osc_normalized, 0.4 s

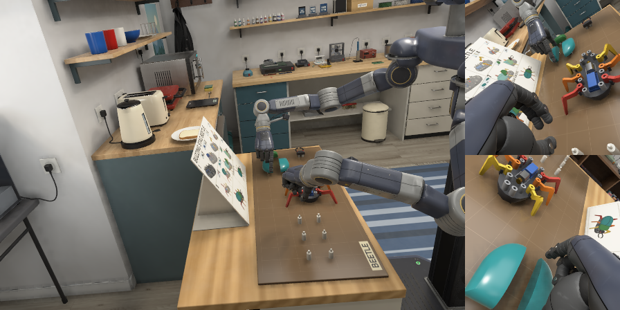R 600 -203 864, 0 -4 -100, 0 100 -4, 71, tips 15 -12 123, 15 105 124, 6 44 74, -10 40 66, -22 39 59. L 529 177 941, 9 -24 -97, -33 91 -26, 16, tips 15 -31 124, 23 -62 125, 6 -62 125, -10 -40 66, -21 -39 60. Base. Camera 643 1006 1480, 8 -90 -42, -99 -4 -12

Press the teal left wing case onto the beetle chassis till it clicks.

[0.001, -0.002, -0.038, 0.000, 0.000, 0.000, -0.35, -0.001, 0.026, 0.005, 0.000, -0.031, 0.005, 0.000, 0.000, 0.000, 0.000, 0.000, 0.000, 0.000, 0.000, 0.000, 0.000, 0.000, 0.000, 0.000, 0.000, 0.000, 0.65, 0.000, 0.000, 0.000, 0.000, 0.000, 0.000, 0.000, 0.000, 0.000, 0.000, 0.000, 0.000, 0.000, 0.000, 0.000, 0.000, 0.000, 0.000]
